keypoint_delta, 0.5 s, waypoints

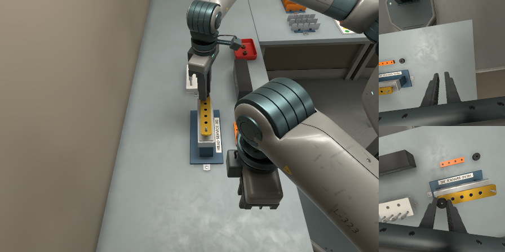R 18 586 581, 0 100 0, -38 0 -93, 25. L 85 490 190, 0 100 0, -1 0 -100, 16. Base. Camera 729, -4 79 61, 100 5 0

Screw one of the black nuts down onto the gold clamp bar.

R501499499502500455496500543 L500500500 B500500500
